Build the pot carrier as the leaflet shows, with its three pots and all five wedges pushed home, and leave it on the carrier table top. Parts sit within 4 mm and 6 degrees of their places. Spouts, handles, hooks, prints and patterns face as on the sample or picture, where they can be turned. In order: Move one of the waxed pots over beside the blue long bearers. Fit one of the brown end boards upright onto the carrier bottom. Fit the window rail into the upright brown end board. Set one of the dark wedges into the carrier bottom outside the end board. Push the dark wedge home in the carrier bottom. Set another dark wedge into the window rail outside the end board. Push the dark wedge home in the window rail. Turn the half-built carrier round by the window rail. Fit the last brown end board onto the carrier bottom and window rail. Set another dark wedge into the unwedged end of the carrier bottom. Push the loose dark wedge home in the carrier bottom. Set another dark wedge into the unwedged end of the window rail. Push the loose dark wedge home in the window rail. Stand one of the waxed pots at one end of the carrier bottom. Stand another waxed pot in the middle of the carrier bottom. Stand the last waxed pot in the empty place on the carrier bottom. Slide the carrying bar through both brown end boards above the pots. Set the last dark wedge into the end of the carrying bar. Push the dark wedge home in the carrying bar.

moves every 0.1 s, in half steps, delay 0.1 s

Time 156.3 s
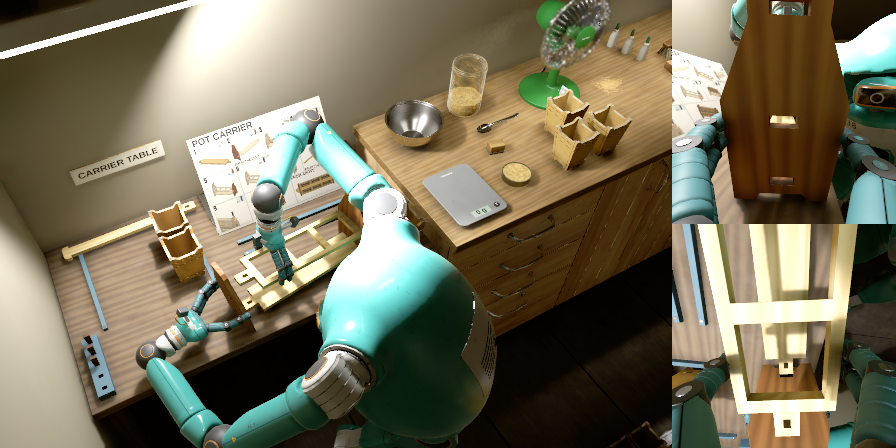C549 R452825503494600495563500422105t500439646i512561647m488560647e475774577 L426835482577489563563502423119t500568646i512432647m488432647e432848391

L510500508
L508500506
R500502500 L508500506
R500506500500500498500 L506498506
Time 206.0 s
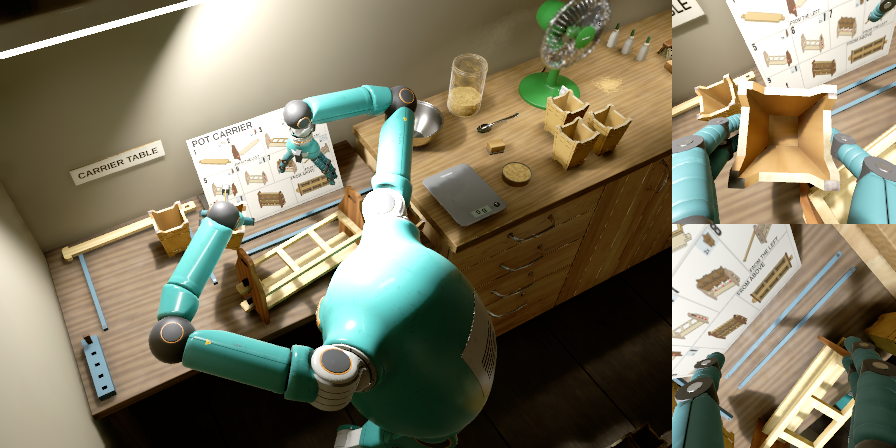C549 R477809571504599513597499475126t500424646i512574647m488574647e537767592 L425804524485575564598520500083t500552645i512451647m488452647e415773415

R575534556488492502500e619502455 L574456518488534502500
R567536540488496504500e595502456 L576456518488534500500
R555536527490498502500 L576466518488534498500
R540532519492498502500 L576466518488534496500
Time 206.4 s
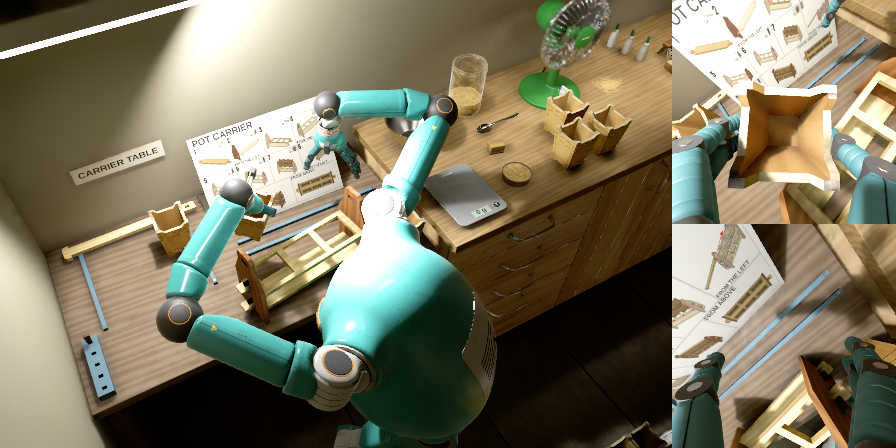C549 R493817582501600503598499480126t500424646i512574647m488574647e563768583 L442795527500581559594520473083t500552645i512451647m488452647e418768423

R528530511 L580472518486534496500
R518522506498498500500 L584474518486534496500
R510512502 L588478518486534494500e536482561
L590484518488532492500e537484559
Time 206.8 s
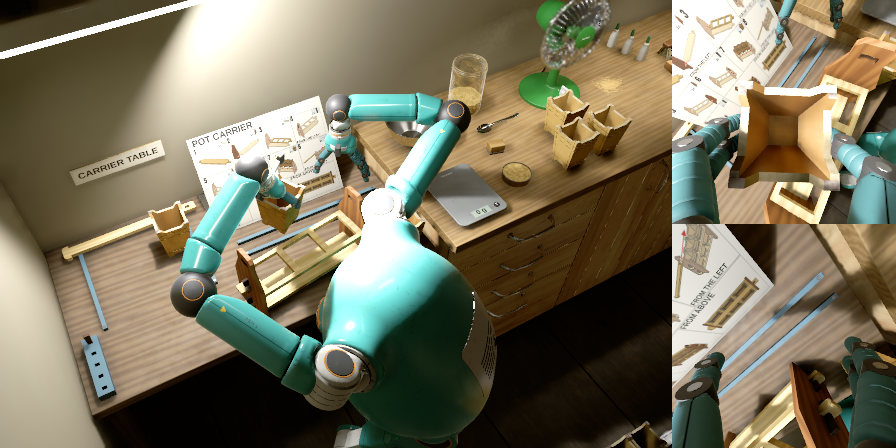C549 R499822584501600500598499481126t500424646i512574647m488574647e571768578 L461789531516586548584514448083t500552645i512451647m488452647e424764436

R500500500 L595490520488532492500
L596498518488532492500
L588512514490528492500
L574522510492522494500
